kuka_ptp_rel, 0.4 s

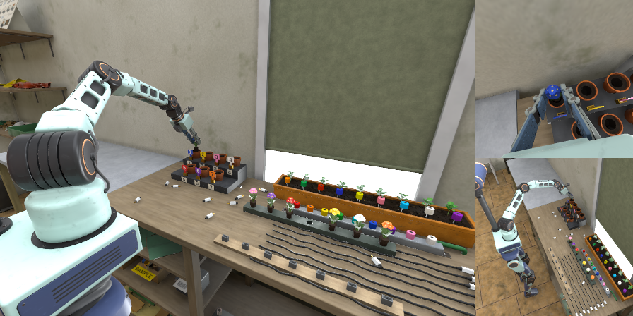R joints -47 64 -42 60 32 33 14, 775 299 179, 60 1 -80, 0 -100 0, 32. Torso joints 442. Base. Camera -149 -494 516, 82 46 -35, 49 -87 -1

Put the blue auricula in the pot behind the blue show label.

PTP_REL {A1 0.13, A2 1.16, A3 0.44, A4 0.10, A5 0.40, A6 -1.23, A7 0.02}
GRIP(30.0)
